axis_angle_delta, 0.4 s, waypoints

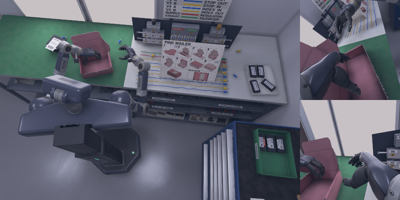R 540 -195 1000, 29 79 -53, 93 -10 36, 51, tips 16 17 124, 21 81 126, 4 84 125, -12 86 121, -27 87 110. L 524 20 961, 0 0 -100, -34 94 0, 96, tips 14 12 123, 21 -106 124, 4 -106 125, -12 -107 122, -28 -103 103. Base. Camera -317 -346 2140, 38 -2 -92, -9 -100 -1

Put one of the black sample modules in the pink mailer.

right position: -0.5 -2.7 -0.9; rotation: -0.56 -0.38 0.74 21.7; gripper: 5.7; thumb: -0.1 -0.6 0.0; index: 0.0 0.1 0.0; middle: 0.0 -0.1 0.0; ring: 0.0 -0.3 0.0; little: 0.0 -0.1 0.0
left position: 0.0 0.0 -0.1; rotation: -0.24 0.96 0.13 0.1; thumb: 0.0 0.0 0.0; index: 0.0 0.0 0.0; middle: 0.0 0.0 0.0; ring: 0.0 0.0 0.0; little: 0.0 -0.1 -0.1
base: 0.0 0.0 0.0
